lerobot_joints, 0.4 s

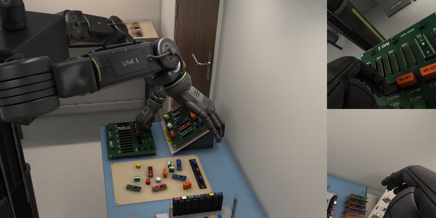R joints 122 34 -112 104 79 -67 73, 560 -100 502, 0 0 -100, 100 0 0, 81, tips 13 -10 103, 18 89 104, 3 90 105, -11 90 102, -24 88 86. L joints 23 72 -67 81 -80 66 41, 277 446 75, 10 11 -99, 71 69 15, 20, tips 12 -22 105, 20 -54 106, 5 -55 106, -8 -35 50, -18 -33 45. Torso joints 923. Base. Camera 640 -829 1020, -19 82 -54, 97 24 3
{"right_j1.pos": 121.8, "right_j2.pos": 34.0, "right_j3.pos": -112.2, "right_j4.pos": 104.0, "right_j5.pos": 79.1, "right_j6.pos": -67.0, "right_j7.pos": 73.0, "right_grip.pos": 100, "right_thumb_x.pos": 12.5, "right_thumb_y.pos": -10.4, "right_thumb_z.pos": 103.3, "right_index_x.pos": 17.7, "right_index_y.pos": 89.0, "right_index_z.pos": 104.3, "right_middle_x.pos": 3.3, "right_middle_y.pos": 89.6, "right_middle_z.pos": 105.3, "right_ring_x.pos": -10.5, "right_ring_y.pos": 89.9, "right_ring_z.pos": 102.2, "right_little_x.pos": -23.7, "right_little_y.pos": 87.8, "right_little_z.pos": 85.8, "left_j1.pos": 22.8, "left_j2.pos": 71.9, "left_j3.pos": -67.1, "left_j4.pos": 81.1, "left_j5.pos": -79.6, "left_j6.pos": 65.5, "left_j7.pos": 41.0, "left_grip.pos": 25, "left_thumb_x.pos": 11.9, "left_thumb_y.pos": -22.0, "left_thumb_z.pos": 104.9, "left_index_x.pos": 19.7, "left_index_y.pos": -54.1, "left_index_z.pos": 105.8, "left_middle_x.pos": 4.9, "left_middle_y.pos": -54.8, "left_middle_z.pos": 105.6, "left_ring_x.pos": -8.2, "left_ring_y.pos": -35.0, "left_ring_z.pos": 50.3, "left_little_x.pos": -18.3, "left_little_y.pos": -33.4, "left_little_z.pos": 45.2, "t1.pos": 922.7, "forward.pos": 0.0, "left.pos": 0.0, "turn_left.pos": 0.0}

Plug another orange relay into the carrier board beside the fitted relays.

{"right_j1.pos": 121.9, "right_j2.pos": 34.0, "right_j3.pos": -112.2, "right_j4.pos": 104.0, "right_j5.pos": 79.0, "right_j6.pos": -67.0, "right_j7.pos": 73.1, "right_grip.pos": 100, "right_thumb_x.pos": 12.5, "right_thumb_y.pos": -10.3, "right_thumb_z.pos": 103.3, "right_index_x.pos": 17.8, "right_index_y.pos": 89.0, "right_index_z.pos": 104.3, "right_middle_x.pos": 3.3, "right_middle_y.pos": 89.6, "right_middle_z.pos": 105.3, "right_ring_x.pos": -10.6, "right_ring_y.pos": 89.9, "right_ring_z.pos": 102.2, "right_little_x.pos": -23.7, "right_little_y.pos": 87.8, "right_little_z.pos": 85.8, "left_j1.pos": 28.9, "left_j2.pos": 62.5, "left_j3.pos": -65.4, "left_j4.pos": 83.4, "left_j5.pos": -86.5, "left_j6.pos": 57.1, "left_j7.pos": 81.2, "left_grip.pos": 39, "left_thumb_x.pos": 12.0, "left_thumb_y.pos": -17.8, "left_thumb_z.pos": 104.9, "left_index_x.pos": 19.6, "left_index_y.pos": -61.0, "left_index_z.pos": 105.7, "left_middle_x.pos": 4.9, "left_middle_y.pos": -61.4, "left_middle_z.pos": 105.7, "left_ring_x.pos": -8.2, "left_ring_y.pos": -35.1, "left_ring_z.pos": 53.4, "left_little_x.pos": -17.3, "left_little_y.pos": -32.5, "left_little_z.pos": 48.9, "t1.pos": 922.6, "forward.pos": -0.3, "left.pos": 0.0, "turn_left.pos": 0.0}
